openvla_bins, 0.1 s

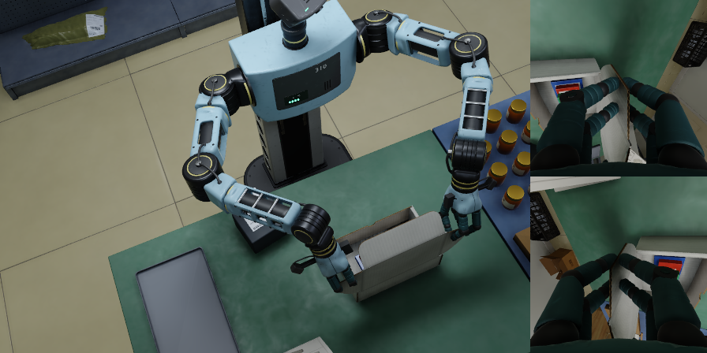R 188 249 1461, 41 66 63, -19 -61 77, 0, tips 19 -8 131, 19 7 131, -19 7 131, -19 -8 131. L 464 131 1491, 7 82 57, 41 50 -76, 0, tips 19 9 130, 19 -6 130, -19 -6 131, -19 9 131. Base. Camera 2368, -12 -49 -86

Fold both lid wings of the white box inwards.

127 125 130 128 134 135 0 128 128 128 128 128 128 128 128 128 128 128 128 126 125 130 126 123 120 0 128 128 128 128 128 128 128 128 128 128 128 128 128 128 128
